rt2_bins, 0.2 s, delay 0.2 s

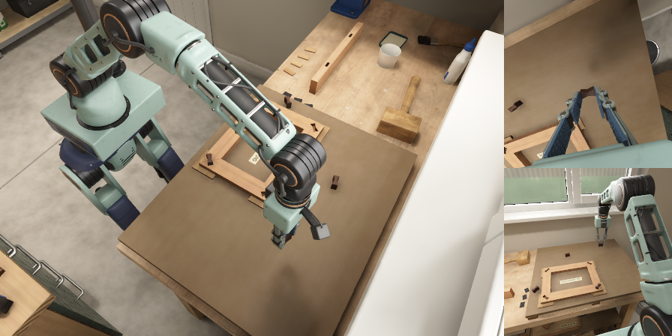R 649 -41 151, 1 0 -100, -13 -99 0, 31. Base. Camera 754 -329 864, -31 46 -83, 83 55 0

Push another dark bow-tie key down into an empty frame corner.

0 99 156 125 128 128 90 220 128 128 128
